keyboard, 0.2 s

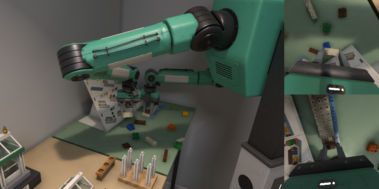R 75 562 1128, 0 100 0, 92 0 -40, 31. L -35 506 967, 0 100 1, -98 0 -19, 47. Base. Camera 608, 3 38 92, 100 -7 0

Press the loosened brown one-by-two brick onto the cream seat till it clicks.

R> r1 x10 L> x13
